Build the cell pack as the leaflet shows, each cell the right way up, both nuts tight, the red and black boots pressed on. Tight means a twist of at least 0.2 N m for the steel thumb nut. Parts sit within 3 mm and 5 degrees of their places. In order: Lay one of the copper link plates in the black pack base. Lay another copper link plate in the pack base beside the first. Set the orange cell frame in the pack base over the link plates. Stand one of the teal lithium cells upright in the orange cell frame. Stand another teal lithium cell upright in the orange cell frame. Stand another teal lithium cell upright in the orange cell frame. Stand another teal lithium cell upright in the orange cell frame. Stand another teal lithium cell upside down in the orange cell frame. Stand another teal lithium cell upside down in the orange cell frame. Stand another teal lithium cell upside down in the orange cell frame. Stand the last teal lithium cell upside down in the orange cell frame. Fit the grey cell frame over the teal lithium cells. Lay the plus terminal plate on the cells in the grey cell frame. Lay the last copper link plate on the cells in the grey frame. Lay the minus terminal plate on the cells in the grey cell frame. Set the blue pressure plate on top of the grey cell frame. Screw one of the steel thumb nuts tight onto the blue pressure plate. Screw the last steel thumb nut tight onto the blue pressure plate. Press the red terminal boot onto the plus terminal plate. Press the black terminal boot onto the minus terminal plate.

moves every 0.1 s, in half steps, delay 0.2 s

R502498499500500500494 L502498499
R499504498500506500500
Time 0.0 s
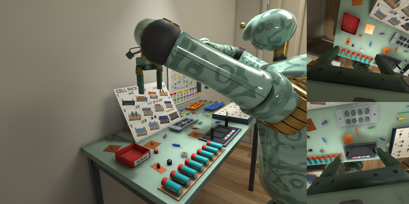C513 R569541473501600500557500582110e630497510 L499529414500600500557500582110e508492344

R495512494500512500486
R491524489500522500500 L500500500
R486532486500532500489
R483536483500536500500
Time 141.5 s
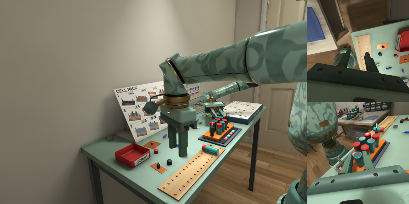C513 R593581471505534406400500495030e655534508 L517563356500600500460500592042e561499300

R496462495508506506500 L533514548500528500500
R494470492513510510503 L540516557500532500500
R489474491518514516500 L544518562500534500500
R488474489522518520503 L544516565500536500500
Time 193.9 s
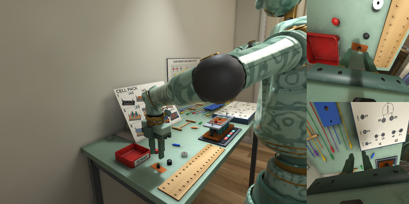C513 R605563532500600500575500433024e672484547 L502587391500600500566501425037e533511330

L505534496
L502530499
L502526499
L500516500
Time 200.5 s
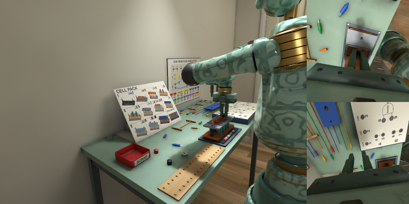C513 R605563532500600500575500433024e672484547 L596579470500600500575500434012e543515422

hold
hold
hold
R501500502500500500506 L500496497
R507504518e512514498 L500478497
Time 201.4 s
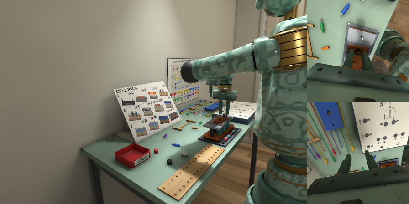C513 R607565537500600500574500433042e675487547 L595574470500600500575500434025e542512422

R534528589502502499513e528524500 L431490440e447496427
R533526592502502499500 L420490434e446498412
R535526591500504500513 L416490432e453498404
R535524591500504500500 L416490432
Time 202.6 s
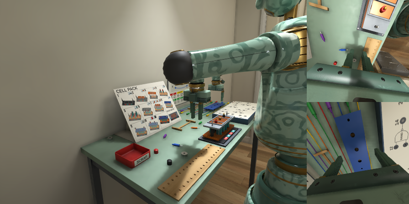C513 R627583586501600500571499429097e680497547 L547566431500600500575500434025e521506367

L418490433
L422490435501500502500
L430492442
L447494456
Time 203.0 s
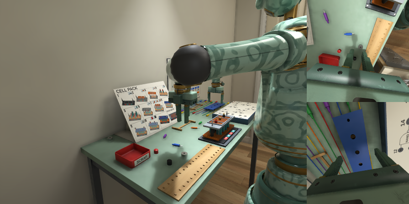C513 R627587587501600500571499430097e678499547 L529565417500600500575500434025e524504347

L464496470
L483498486
hold
hold
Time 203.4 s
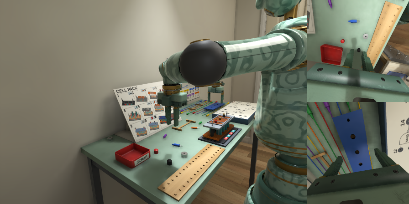C513 R627587587501600500571499430097e678499547 L519564409500600500575500434025e528503337

R497512500498500501497
R494524500498498501500
R494530500
R497528500501500502495
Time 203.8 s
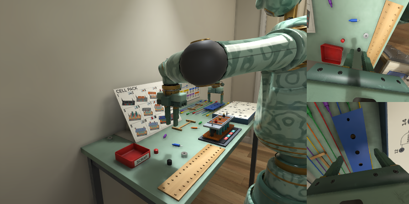C513 R626589587500600499571499430094e677500547 L519564409500600500575500434025e528503337

R499524498
R502518499500500500500
R500510500
hold
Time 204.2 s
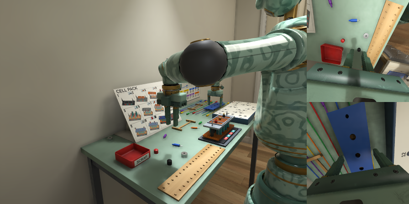C513 R625595586500600499571500430089e675503547 L519564409500600500575500434025e528503337

hold
R500498500500500500460
R500498500500500500460
R502500499500500500460
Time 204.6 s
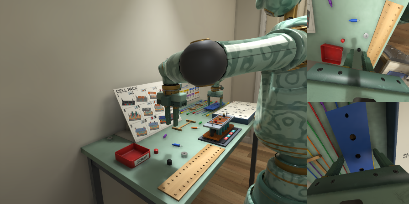C513 R625596587500600499572499430089e674504547 L518564409500600500575500434025e528503337

R502500499500500500490
R502500499500500500490
R500500500500500500490
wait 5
R500476497
R499452490
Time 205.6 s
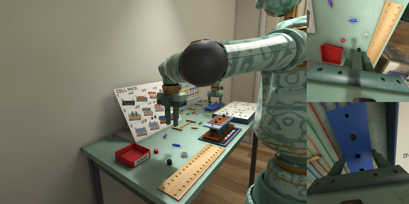C513 R625596587500600499572499430080e674504547 L519564409500600500575500434025e528503337

R493438470 L500498497
R486440446
R478456422
R473472403500498500500
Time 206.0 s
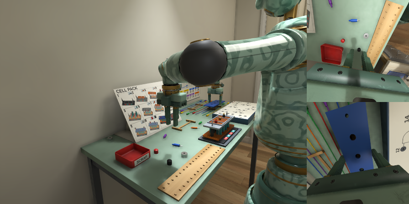C513 R625588584500600499572500430080e678500547 L518564409500600500575500434025e528503337

R469480392
R471482391
R470482390e488488502
R470482390
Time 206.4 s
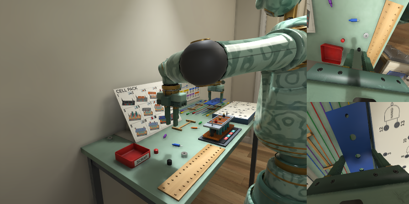C513 R619581565500600500572500431080e683496546 L518564408500600500575500434025e528503337

R470482390
R468482388498498501500
R470482390
R470482390
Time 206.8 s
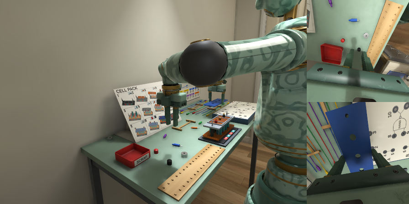C513 R612577542500600500572500431080e679494547 L518564408500600500575500434025e528504337

R470482390499496498500
R470482390e418488496
R470482390500496500500
R470482390
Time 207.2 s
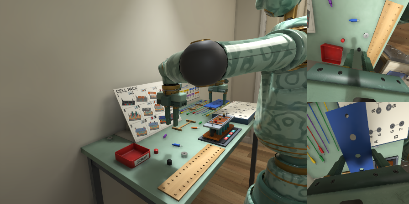C513 R605573519500600500573500432080e667493548 L518564408500600500575500434025e528503337

R470482390
R468482391
R470482390
R470482390
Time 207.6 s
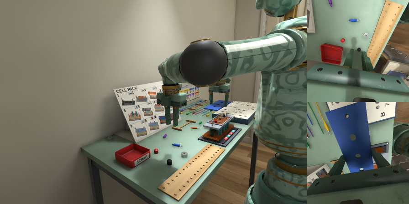C513 R599569496500600501574500433080e647492544 L518564408500600500575500434025e528503337

R469482392
R472484398
R478492419
R485504442
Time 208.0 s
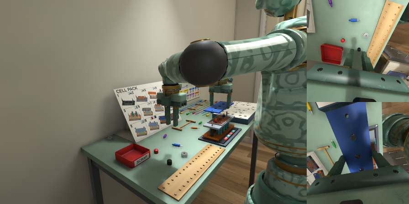C513 R592566473500600501574500433080e625492534 L518564408500600500575500434025e528503337

R491520468
R497528487
R499520498
hold
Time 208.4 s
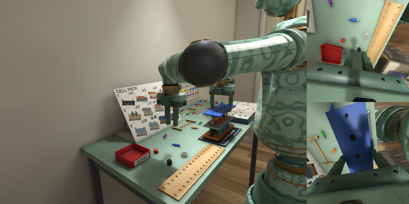C513 R588567460501600501574500433080e613495525 L518564408500600500575500434025e528503337

hold
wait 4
R502500499
R500502500497500500500
R500504500
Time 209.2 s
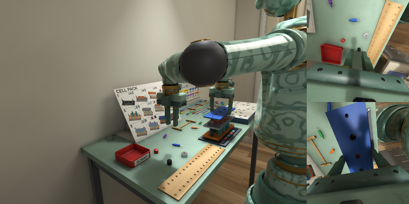C513 R588570459500600500574500433080e613497525 L518564408500600500575500434025e528503337

R501504502
R501504502
R500506500
R500506500
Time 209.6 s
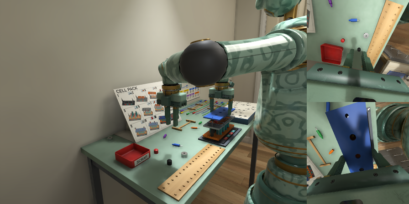C513 R588571460501600499574499433080e614498525 L518564408500600500575500434025e528503337

R500506500
R500504500
R502504499
R502504499
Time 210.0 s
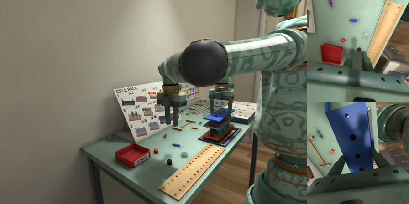C513 R588572460500600499574499433080e614498525 L518564408500600500575500434025e528503337

R502504499
R501504502
R501506502
R500508500
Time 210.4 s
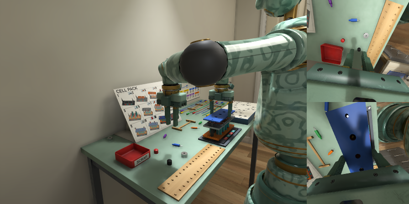C513 R588573459500600499574499433080e613499525 L518564408500600500575500434025e528503337

R502508499
R502508499
R500508500
R500508500
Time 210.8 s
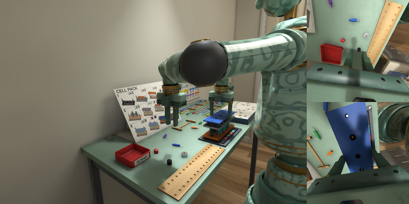C513 R588575460501600499574499433080e613500525 L518564408500600500575500434025e528503337

R502510499
R503510500
R501508502
R500506500
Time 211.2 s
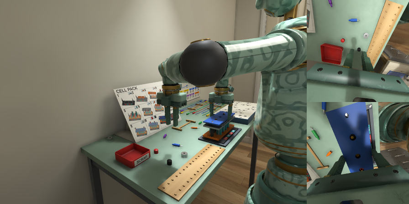C513 R588577459500600499574499433080e614502525 L518564408500600500575500434025e528503337

hold
hold
hold
R500502500498500501512
